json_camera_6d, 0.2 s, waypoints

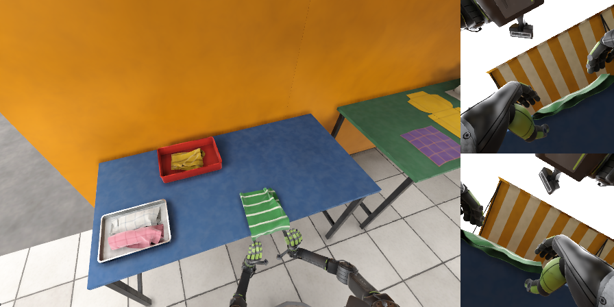R 301 413 1183, -44 -89 -12, 22 2 -98, 58, tips 15 10 124, 21 83 126, 4 83 125, -13 85 122, -28 86 109. L 137 460 1154, 0 -100 -3, -19 -3 98, 52, tips 15 -13 124, 21 -80 125, 4 -80 125, -13 -81 122, -28 -83 109. Base. Camera 1909, -2 -67 -74
{"right": {"position": [0.301, 0.413, 1.183], "rotation": [-0.871, 0.454, -0.189, 0.220, 0.017, -0.975], "gripper": 0.058, "thumb": [0.015, 0.010, 0.124], "index": [0.021, 0.083, 0.126], "middle": [0.004, 0.083, 0.125], "ring": [-0.013, 0.085, 0.122], "little": [-0.028, 0.086, 0.109]}, "left": {"position": [0.137, 0.460, 1.154], "rotation": [0.981, -0.008, 0.193, -0.193, -0.031, 0.981], "gripper": 0.052, "thumb": [0.015, -0.013, 0.124], "index": [0.021, -0.080, 0.125], "middle": [0.004, -0.080, 0.125], "ring": [-0.013, -0.081, 0.122], "little": [-0.028, -0.083, 0.109]}, "base": [0.000, 0.000, 0.000]}

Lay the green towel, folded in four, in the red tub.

{"right": {"position": [0.299, 0.409, 1.180], "rotation": [-0.871, 0.454, -0.188, 0.220, 0.017, -0.975], "gripper": 0.058, "thumb": [0.015, 0.010, 0.124], "index": [0.021, 0.083, 0.126], "middle": [0.004, 0.084, 0.125], "ring": [-0.013, 0.084, 0.122], "little": [-0.028, 0.086, 0.109]}, "left": {"position": [0.136, 0.455, 1.152], "rotation": [0.981, -0.008, 0.193, -0.193, -0.031, 0.981], "gripper": 0.052, "thumb": [0.015, -0.013, 0.124], "index": [0.021, -0.080, 0.125], "middle": [0.004, -0.080, 0.125], "ring": [-0.013, -0.081, 0.122], "little": [-0.027, -0.083, 0.109]}, "base": [0.000, 0.000, 0.000]}
